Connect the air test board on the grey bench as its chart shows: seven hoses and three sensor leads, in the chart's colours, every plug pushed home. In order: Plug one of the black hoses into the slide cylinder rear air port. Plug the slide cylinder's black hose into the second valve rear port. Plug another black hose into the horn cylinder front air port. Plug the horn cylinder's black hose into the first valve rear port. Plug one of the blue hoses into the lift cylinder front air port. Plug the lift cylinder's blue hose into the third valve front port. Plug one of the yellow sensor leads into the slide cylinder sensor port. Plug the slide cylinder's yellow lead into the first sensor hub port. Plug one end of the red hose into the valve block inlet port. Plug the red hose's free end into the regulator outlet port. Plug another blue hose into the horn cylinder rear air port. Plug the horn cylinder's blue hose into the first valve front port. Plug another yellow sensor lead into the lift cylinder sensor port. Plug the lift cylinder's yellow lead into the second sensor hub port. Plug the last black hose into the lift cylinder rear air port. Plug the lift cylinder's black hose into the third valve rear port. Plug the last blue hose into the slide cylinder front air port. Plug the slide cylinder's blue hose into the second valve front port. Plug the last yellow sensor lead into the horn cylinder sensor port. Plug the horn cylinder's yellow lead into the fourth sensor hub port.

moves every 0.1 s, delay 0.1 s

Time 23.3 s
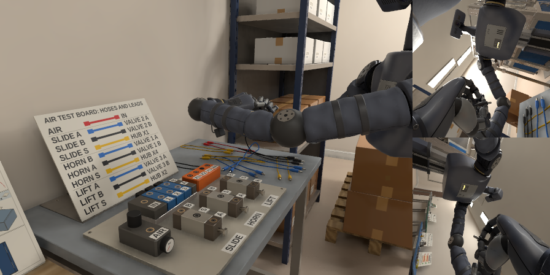C515 R553550512482505402575436483000t518537605i519557607m507545563r490543556l478542551e616577564 L545549506559552562425564517013t518473606i517433607m506457574r491460566l479461560e551542429

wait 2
R496494513500504500500
R491488526500509500500
R488485535500512500500
R487484539500513500500e506488518
R486483539500514500500e506487518 Le498497498
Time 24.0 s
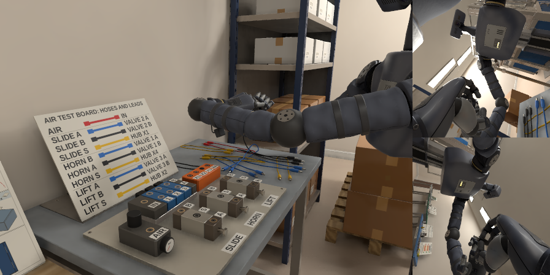C515 R549546522471506404572436474000t518537605i519557607m507545563r490543556l478542551e617575568 L545549506559552562425564517013t518473606i517433607m506457574r491460566l479461560e551542429

R486482539500514500500e503491510
R486482539500514500500e499494505
R486482539500514500500e499491508
R486479537500514500500e499488510
R487476535500513500500e495490505
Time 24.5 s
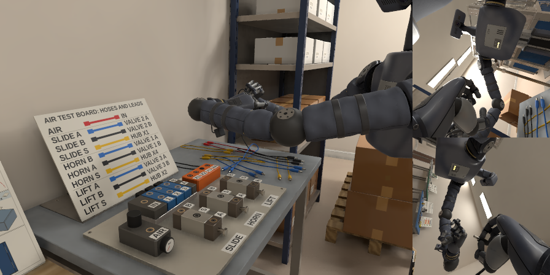C515 R540536545447506415563436456000t518537605i519557607m507545563r490543556l478542551e618569574 L545550506559552562425564517013t518473606i517433607m506457574r491460566l479461560e551541429

R488472531500513500500e493490504
R488469527500512500500e495487507
R489465523500511500500t502517492i504481485e496483511
R490463519500511500500e496483510
R491461515500510501500e496482509
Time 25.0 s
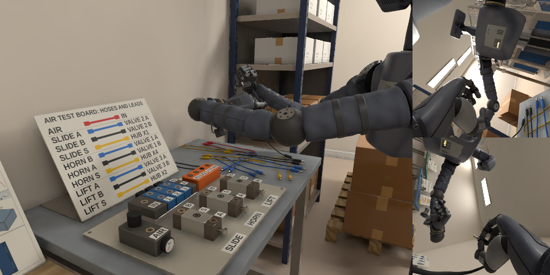C515 R533520562429506430551436443000t518537605i519557607m507545563r490543556l478542551e615562578 L545550506559552562425564517013t518473606i517433607m506457574r491460566l479461560e551541429

R492460511500508501500
R493460509500507500500
R494459507499507500500
R494459506499507500500
R494459506500507500500e494477507
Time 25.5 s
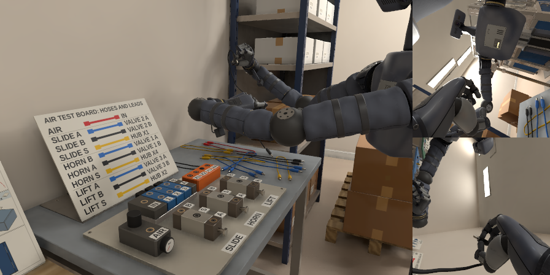C515 R528498569419506441542436436000t518536606i519556607m507545563r490543556l478542551e611551582 L545550506559552562425564517013t518473606i517433607m506457574r491460566l479461560e551541429

R494459506500507500500e494475507
R495459506500507501500e493475505
R495459506500507501500
R494459506500507500500
R494459506500506500500
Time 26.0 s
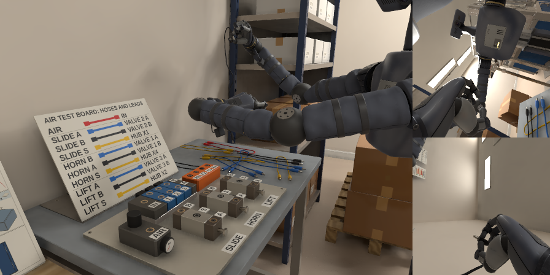C515 R524475573412505452534436431000t518536606i519556607m507545563r490543556l478542551e607537585 L545549506559552562425564517013t518473606i517433607m506457574r491460566l479461560e551541429

R494460506500506500500
R495463505500506500500
R496469504500505501500
R498483502500503501500
hold
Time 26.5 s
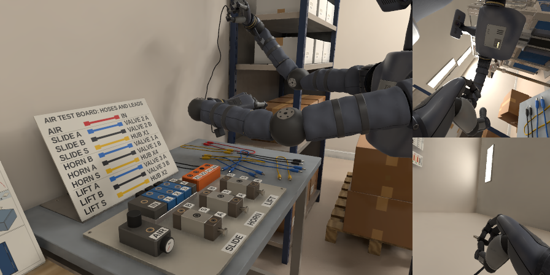C515 R521454577408506461526436428000t518536606i519556607m507545563r490543556l478542551e601521584 L545549506559552562425564517013t518473606i517433607m506457574r491460566l479461560e551541429

R500500500
hold
hold
hold
hold
